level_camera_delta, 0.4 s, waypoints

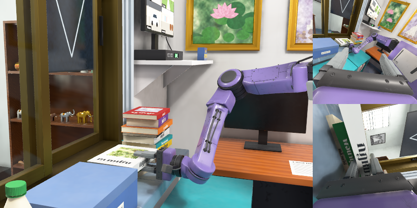R -57 334 1035, -93 -1 36, 1 -100 0, 33. L 281 34 483, -25 7 97, 94 -21 26, 94. Camera 410, 0 14 99, 100 -1 0

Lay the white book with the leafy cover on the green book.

R500513499500501500517 L501500500
